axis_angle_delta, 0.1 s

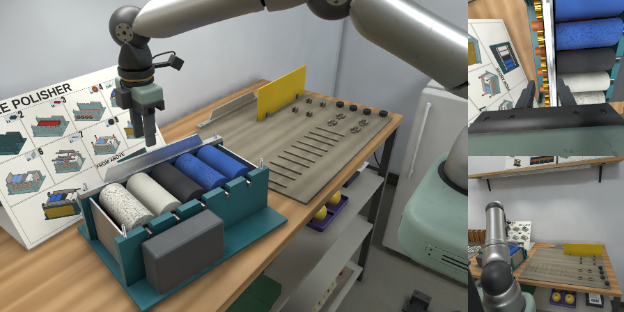R 637 348 1015, 1 0 -100, -98 20 -1, 40. Base. Camera 38 812 1408, 52 -68 -52, -79 -61 0

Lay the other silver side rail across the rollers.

position: 2.1 -3.9 0.8; rotation: -0.09 -0.68 0.73 2.1
base: 0.0 0.0 0.0
